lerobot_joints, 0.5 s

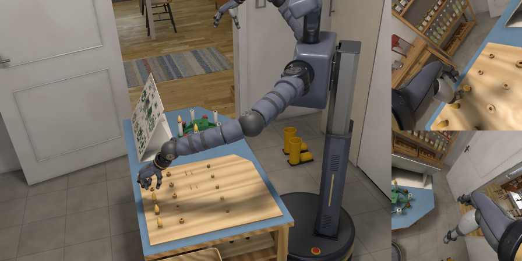R joints 125 45 -81 107 -89 97 -118, 481 -166 481, 0 0 -100, 100 0 0, 96, tips 15 -12 123, 21 106 124, 4 106 125, -13 107 122, -28 104 102. L joints 79 75 -98 58 107 -36 -15, 552 651 92, 0 0 -100, -99 -15 0, 28, tips 15 -25 124, 24 -69 126, 6 -68 125, -10 -40 66, -22 -39 60. Torso joints 742. Base. Camera -154 1746 1161, 35 -77 -54, -93 -36 -8
{"right_j1.pos": 124.9, "right_j2.pos": 44.9, "right_j3.pos": -81.3, "right_j4.pos": 107.0, "right_j5.pos": -89.2, "right_j6.pos": 97.4, "right_j7.pos": -118.0, "right_grip.pos": 100, "right_thumb_x.pos": 14.9, "right_thumb_y.pos": -12.0, "right_thumb_z.pos": 123.1, "right_index_x.pos": 21.1, "right_index_y.pos": 105.6, "right_index_z.pos": 124.2, "right_middle_x.pos": 4.0, "right_middle_y.pos": 106.3, "right_middle_z.pos": 125.3, "right_ring_x.pos": -12.5, "right_ring_y.pos": 106.7, "right_ring_z.pos": 121.6, "right_little_x.pos": -28.1, "right_little_y.pos": 104.4, "right_little_z.pos": 102.2, "left_j1.pos": 78.9, "left_j2.pos": 75.1, "left_j3.pos": -98.4, "left_j4.pos": 58.2, "left_j5.pos": 107.1, "left_j6.pos": -36.1, "left_j7.pos": -15.0, "left_grip.pos": 29, "left_thumb_x.pos": 15.2, "left_thumb_y.pos": -25.2, "left_thumb_z.pos": 124.3, "left_index_x.pos": 24.1, "left_index_y.pos": -68.7, "left_index_z.pos": 125.5, "left_middle_x.pos": 6.1, "left_middle_y.pos": -68.0, "left_middle_z.pos": 125.2, "left_ring_x.pos": -9.8, "left_ring_y.pos": -40.0, "left_ring_z.pos": 66.2, "left_little_x.pos": -21.6, "left_little_y.pos": -39.2, "left_little_z.pos": 59.7, "t1.pos": 741.6, "forward.pos": 0.0, "left.pos": 0.0, "turn_left.pos": 0.0}

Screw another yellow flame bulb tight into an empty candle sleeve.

{"right_j1.pos": 125.0, "right_j2.pos": 44.9, "right_j3.pos": -81.3, "right_j4.pos": 107.0, "right_j5.pos": -89.2, "right_j6.pos": 97.4, "right_j7.pos": -117.9, "right_grip.pos": 100, "right_thumb_x.pos": 14.9, "right_thumb_y.pos": -12.0, "right_thumb_z.pos": 123.1, "right_index_x.pos": 21.1, "right_index_y.pos": 105.6, "right_index_z.pos": 124.3, "right_middle_x.pos": 3.9, "right_middle_y.pos": 106.3, "right_middle_z.pos": 125.3, "right_ring_x.pos": -12.6, "right_ring_y.pos": 106.7, "right_ring_z.pos": 121.6, "right_little_x.pos": -28.1, "right_little_y.pos": 104.3, "right_little_z.pos": 102.2, "left_j1.pos": 72.9, "left_j2.pos": 71.9, "left_j3.pos": -96.7, "left_j4.pos": 53.0, "left_j5.pos": 112.9, "left_j6.pos": -32.9, "left_j7.pos": -20.5, "left_grip.pos": 29, "left_thumb_x.pos": 15.1, "left_thumb_y.pos": -25.2, "left_thumb_z.pos": 124.3, "left_index_x.pos": 24.1, "left_index_y.pos": -68.7, "left_index_z.pos": 125.5, "left_middle_x.pos": 6.0, "left_middle_y.pos": -68.3, "left_middle_z.pos": 124.7, "left_ring_x.pos": -9.9, "left_ring_y.pos": -40.8, "left_ring_z.pos": 65.6, "left_little_x.pos": -21.4, "left_little_y.pos": -39.1, "left_little_z.pos": 59.7, "t1.pos": 741.6, "forward.pos": -0.2, "left.pos": 0.0, "turn_left.pos": 0.0}
